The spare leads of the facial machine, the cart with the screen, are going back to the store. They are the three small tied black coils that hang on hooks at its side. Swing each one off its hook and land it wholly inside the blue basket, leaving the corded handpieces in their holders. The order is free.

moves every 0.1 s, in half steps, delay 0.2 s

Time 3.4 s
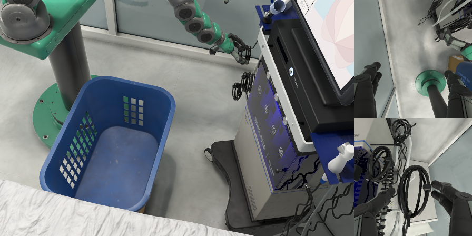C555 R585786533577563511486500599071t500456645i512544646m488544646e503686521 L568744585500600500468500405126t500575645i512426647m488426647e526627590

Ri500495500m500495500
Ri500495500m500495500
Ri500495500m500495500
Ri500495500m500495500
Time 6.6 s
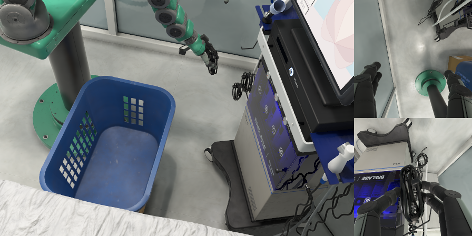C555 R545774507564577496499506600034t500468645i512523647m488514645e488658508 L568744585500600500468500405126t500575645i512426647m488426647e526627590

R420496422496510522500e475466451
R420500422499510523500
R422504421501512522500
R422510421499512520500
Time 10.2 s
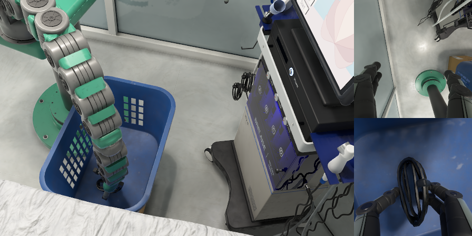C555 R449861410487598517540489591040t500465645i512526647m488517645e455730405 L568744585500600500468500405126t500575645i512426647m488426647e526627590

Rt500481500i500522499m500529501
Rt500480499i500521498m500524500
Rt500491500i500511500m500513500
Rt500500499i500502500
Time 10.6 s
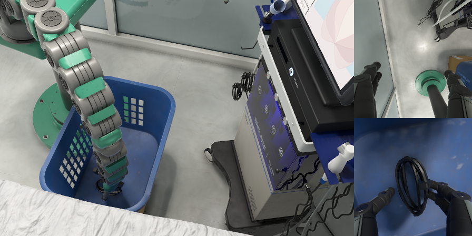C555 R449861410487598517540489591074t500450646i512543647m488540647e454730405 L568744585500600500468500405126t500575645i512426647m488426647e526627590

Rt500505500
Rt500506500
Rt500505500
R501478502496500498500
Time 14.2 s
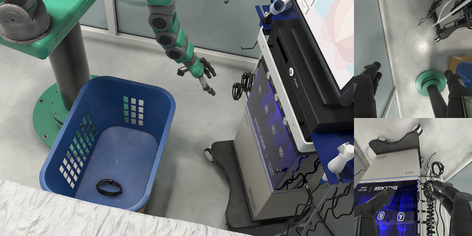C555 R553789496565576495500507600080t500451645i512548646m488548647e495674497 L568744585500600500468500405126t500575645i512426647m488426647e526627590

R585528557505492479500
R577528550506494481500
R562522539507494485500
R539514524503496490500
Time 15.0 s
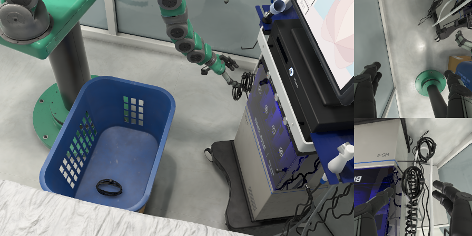C555 R575796511577564503494503600080t500451645i512548646m488548647e502691507 L568744585500600500468500405126t500575645i512426647m488426647e526627590

hold
R522514499
R543530502502500499500
R551538503
R545538505t500501500i500497500m500497500
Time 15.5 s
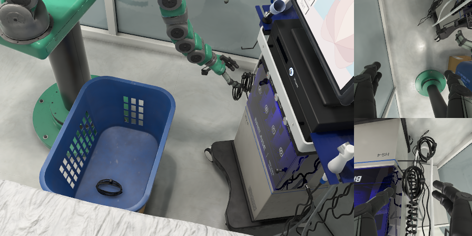C555 R578798511577564503494502600080t500451645i512548646m488548647e504695507 L568744585500600500468500405126t500575645i512426647m488426647e526627590

R541528505t500503500i500495500m500495500
R528524505t500504500i500495500
R517514503502500499500i500495500m500495500
Rt500503500i500495500m500495500
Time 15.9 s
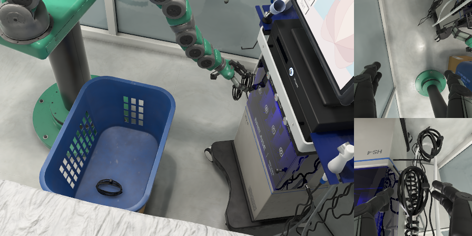C555 R588805512577563504494502600075t500453645i512545646m488545647e507704508 L568744585500600500468500405126t500575645i512426647m488426647e526627590

Rt500503500i500495500m500495500
Rt500505500i500495500m500495500
Rt500505500i500495500m500495500
Rt500500501i500495500m500495500
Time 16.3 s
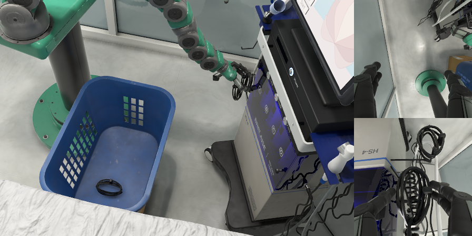C555 R589806512578563504494501600066t500456645i512540646m488540647e507705508 L568744585500600500468500405126t500575645i512426647m488426647e526627590

Ri500495500m500495500
Rt500499500i500495500m500495500
Ri500495500m500499500
Ri500495500m500501500
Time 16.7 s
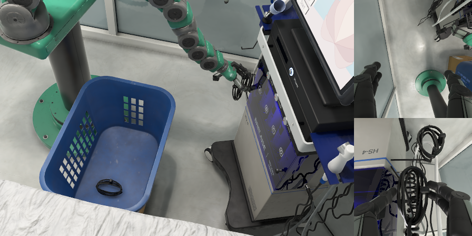C555 R589806512578563504494501600061t500457646i512535647m488535647e507705508 L568744585500600500468500405126t500575645i512426647m488426647e526627590

R500496500t500502500i500499500m500498500
R499480498t500506499i500498499m500495499
R496466498t500509499i500496499m500492499
R483462497t500509499i500494499
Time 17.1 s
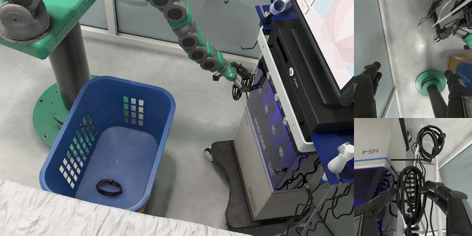C555 R589805512578563504494501600059t500457645i512533647m488534647e507704508 L568744585500600500468500405126t500575645i512426647m488426647e526627590

R468470496498500501500t500509500i500492499m500492499
R458480496t500508500i500492499m500492499
R452490495t500507499i500492499m500492498
R449498494498500501500t500507499i500493499m500492499
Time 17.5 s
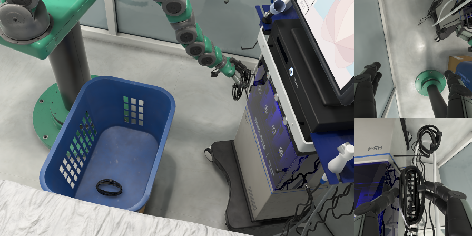C555 R584798511578563504494502600046t500465645i512527646m488528646e505695507 L568744585500600500468500405126t500575645i512426647m488426647e526627590

R454500494t500508499i500494499m500492499
R470502496
Rt500508499i500495500m500493499
Ri500494499
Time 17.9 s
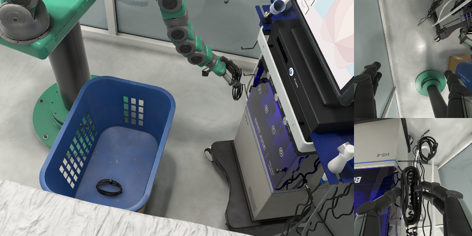C555 R575798510577563503494502600040t500467645i512523646m488524646e502693506 L568744585500600500468500405126t500575645i512426647m488426647e526627590

hold
R496496498498500501500
R474484484497502507500
R449470470496504512500
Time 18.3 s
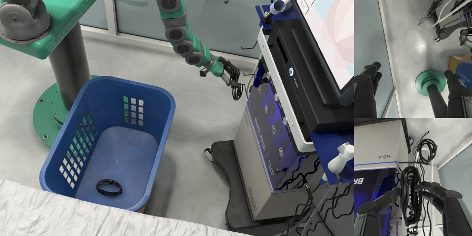C555 R574798510577563503494503600039t500468645i512523646m488524647e502692506 L568744585500600500468500405126t500575645i512426647m488426647e526627590

R429456459496506518500
R419450452495506521500e468414462
R413448449495506521500
R411450448496506522500
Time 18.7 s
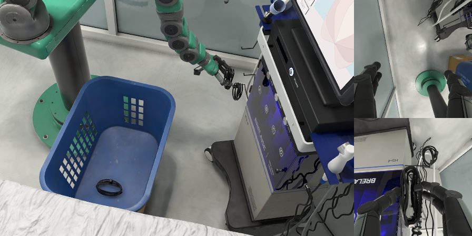C555 R563791504571570499496505600039t500467645i512523646m488524647e497678501 L568744585500600500468500405126t500575645i512426647m488426647e526627590

R410452446496506522500
R412456445498506521500
R406466444499508523500
R410470442499508523500
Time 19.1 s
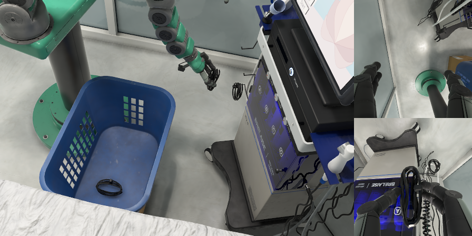C555 R544780493561579495499507600039t500467645i512523646m488524647e489661494 L568744585500600500468500405126t500575645i512426647m488426647e526627590

R406480439499508523500
R401490440500508524500
R406498439501508522500e469474449
R406510439502510523500e473488445
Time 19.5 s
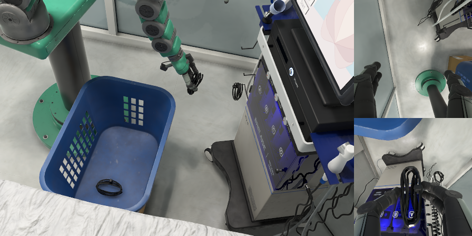C555 R524776481548587492503508600039t500467645i512523646m488524647e481651486 L568744585500600500468500405126t500575645i512426647m488426647e526627590

R404526441502510523500
R408534440503510522500
R412544442504512519500
R415550443504512519500
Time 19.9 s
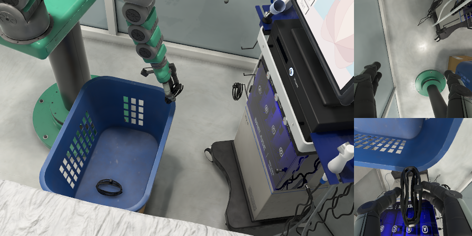C555 R504779469534594490508507599039t500467645i512523646m488524647e476651474 L568744585500600500468500405126t500575645i512426647m488426647e526627590

R419560447504512519500
R424566448506512518500
R428572450506512518500
R430576454506512518500
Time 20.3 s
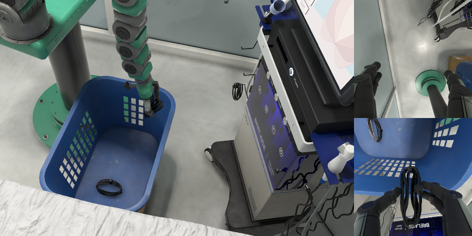C555 R487790457520598492516505599039t500467645i512523646m488524647e474660459 L568744585500600500468500405126t500575645i512426647m488426647e526627590

R435580457507512517500
R438584458508510514500
R442588460508510514500
R449590463508510514500
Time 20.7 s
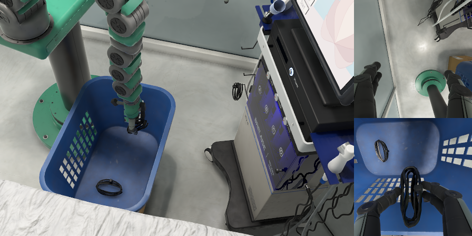C555 R472806448508600496523502597039t500467645i512523646m488524647e473677444 L568744585500600500468500405126t500575645i512426647m488426647e526627590

R453594465508510514500
R452598470509510516500
R462602471509508513500
R465604478510506515500
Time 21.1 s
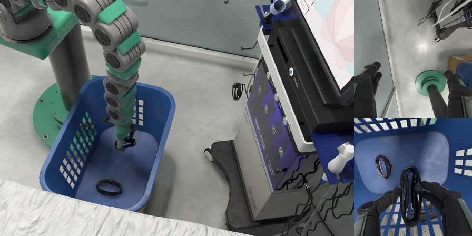C555 R462823441499600502529499596039t500467645i512523646m488524647e471691434 L568744585500600500468500405126t500575645i512426647m488426647e526627590

R476602480511504512500
R485596486511504512500
R494578492507502510500
R505558497t500506499i500496499m500494499
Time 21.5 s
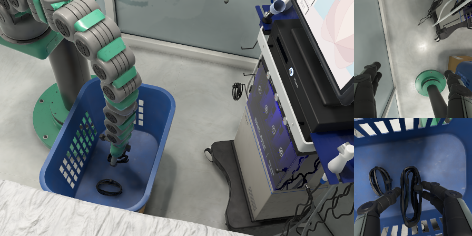C555 R454848436488599511534493594039t500467645i512523646m488524647e467719422 L568744585500600500468500405126t500575645i512426647m488426647e526627590

R517542493500498500500t500502500i500499500m500498500
R514532495500498500500t500499500i500501500m500501500e504532499 L500500500
R512520496t500499500i500501500m500501500
Rt500498500i500502500m500502500
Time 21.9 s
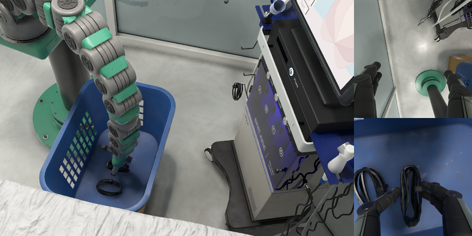C555 R455859434484598514535492593040t500467645i512523646m488525647e469727423 L568744585500600500468500405126t500575645i512426647m488426647e526627590

Rt500499500i500502500m500502500
R502498499t500496500i500507500m500506499
Rt500490500i500516500m500515499 L500500500
Rt500483499i500523499m500522498
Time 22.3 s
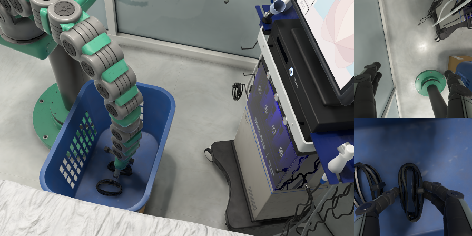C555 R457861434484598514534492594048t500463646i512528646m488529647e469730423 L568744585500600500468500405126t500575645i512426647m488426647e526627590

Rt500482498i500524498m500523497
R502498499t500491499i500510499m500509499
Rt500501500i500500501m500500501
Rt500505501
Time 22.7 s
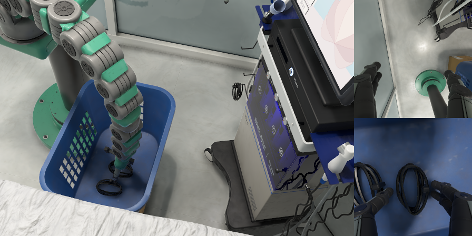C555 R457861434485598514534492594089t500445645i512551646m488551645e469730423 L568744585500600500468500405126t500575645i512426647m488426647e526627590

Rt500505501m500497501
Rt500504500i500498500
R501482502499500498500
R502452503495500496500
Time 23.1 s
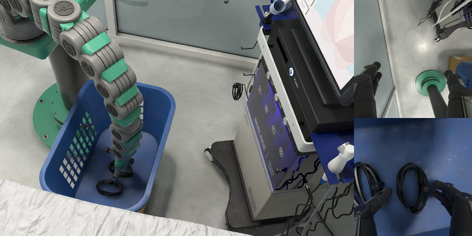C555 R457861434485598514534492594083t500449645i512549647m488549647e469729423 L568744585500600500468500405126t500575645i512426647m488426647e526627590

R507422507493498493500
R512404516493498493500
R523394518491496491500
R525396524493494490500
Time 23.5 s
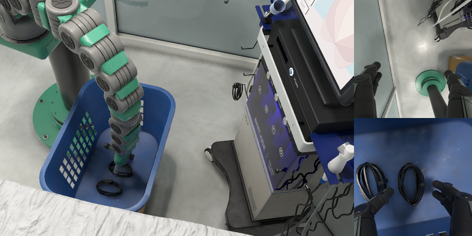C555 R459849435489599509533495594080t500451645i512548647m488548647e471714426 L568744585500600500468500405126t500575645i512426647m488426647e526627590

R531398530493494490500
R539400534493492490500
R544404538494490492500
R548408540496490491500
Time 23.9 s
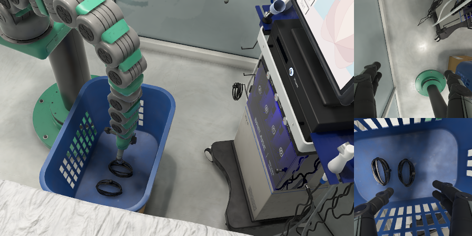C555 R464828440495600503530499595080t500451645i512548647m488548647e474692436 L568744585500600500468500405126t500575645i512426647m488426647e526627590

R551410545495490489500
R555416547495490489500
R560422550496490488500
R564428553496488488500
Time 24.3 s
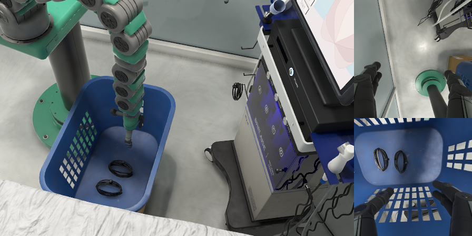C555 R474811447502600498524501597080t500451645i512548647m488548647e477678446 L568744585500600500468500405126t500575645i512426647m488426647e526627590

R571434555495488486500
R575442557495488486500
R580450561497488485500e511458564
R582462564498488484500
